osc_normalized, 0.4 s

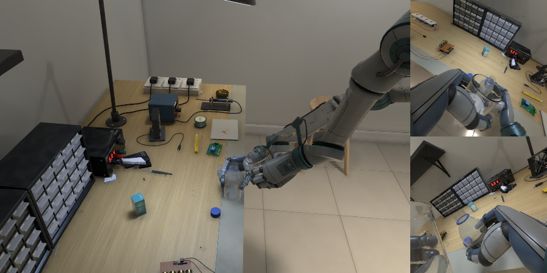R 629 143 59, -20 92 -32, 98 21 -1, 44, tips 15 14 122, 21 73 123, 4 74 123, -12 75 119, -27 70 107. L 552 112 137, 61 -50 -61, -38 -86 33, 63, tips 15 -9 122, 21 -91 123, 4 -84 123, -12 -85 120, -28 -84 106. Camera 287 832 760, 44 -70 -57, -85 -53 0

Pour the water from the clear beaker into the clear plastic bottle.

[0.000, 0.000, 0.000, 0.000, 0.000, 0.000, 0.37, 0.000, 0.000, 0.000, 0.000, 0.000, 0.000, 0.000, 0.000, 0.000, 0.000, 0.000, 0.000, 0.000, 0.000, 0.000, 0.056, 0.018, 0.032, -0.097, 0.300, -0.001, -0.04, 0.000, 0.000, 0.000, 0.000, 0.000, 0.000, 0.000, 0.000, 0.000, 0.000, 0.000, 0.000, 0.000, 0.000, 0.000]
